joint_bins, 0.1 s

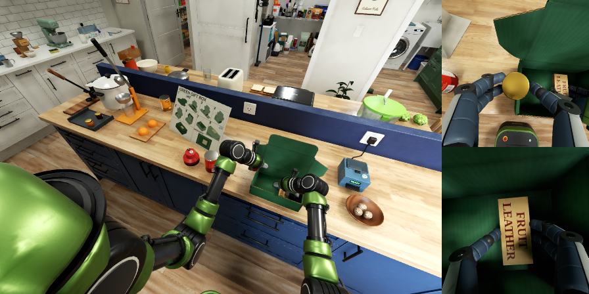R joints -11 21 79 37 -75 91, 672 -50 934, 38 1 -93, 1 -100 0, 45, tips 0 -31 145, 12 31 146, -12 31 146. L joints -4 16 106 37 -85 91, 663 119 1067, 57 1 -82, 2 -100 0, 36, tips 0 28 145, 12 -24 146, -12 -25 147. Torso joints 709. Base. Head 25 45. Camera 108 35 1718, 64 30 -71, 42 -91 0

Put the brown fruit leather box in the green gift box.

128 128 128 128 128 128 98 128 126 128 128 130 128 128 130 128 128 128 128 128 128 128 43 128 128 128 128 128 128 128 128 128 128 128 128 128 128 128
